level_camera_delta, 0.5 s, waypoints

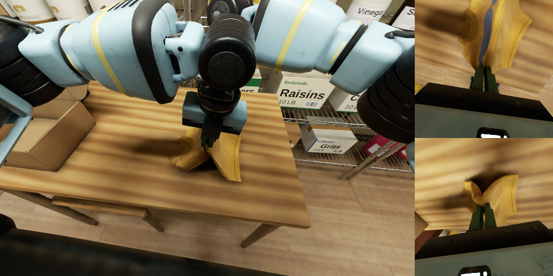R 14 291 368, -15 99 -7, 98 14 -14, 7. L 0 294 236, -13 99 10, 98 14 -11, 5. Base. Head 8 50. Camera 1255, 0 77 64, 100 0 0

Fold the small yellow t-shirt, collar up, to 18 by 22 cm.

R480459502501501507497 L481459503501500507499 B500500500
